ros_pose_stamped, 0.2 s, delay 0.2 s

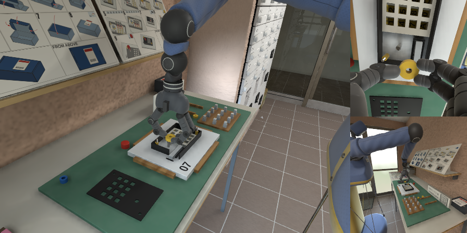R 606 -86 92, -1 1 -100, -100 -5 1, 25, tips 0 -26 158, 15 22 160, -15 20 160. Base. Camera 290 493 522, 41 -79 -46, -87 -49 6
pose: {position: {x: 0.6056, y: -0.0859, z: 0.0920}, orientation: {x: 0.725, y: -0.689, z: -0.005, w: 0.001}}
gripper: {position: 0.0246}
thumb: {thumb_x: 0.0000, thumb_y: -0.0258, thumb_z: 0.1582}
index: {index_x: 0.0152, index_y: 0.0225, index_z: 0.1604}
middle: {middle_x: -0.0152, middle_y: 0.0203, middle_z: 0.1601}
base: {forward: 0.0000, left: 0.0000, turn_left: 0.000}

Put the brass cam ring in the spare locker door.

pose: {position: {x: 0.6287, y: -0.1175, z: 0.0869}, orientation: {x: 0.728, y: -0.685, z: -0.002, w: 0.002}}
gripper: {position: 0.0102}
thumb: {thumb_x: 0.0000, thumb_y: -0.0220, thumb_z: 0.1569}
index: {index_x: 0.0152, index_y: 0.0180, index_z: 0.1589}
middle: {middle_x: -0.0152, middle_y: 0.0168, middle_z: 0.1588}
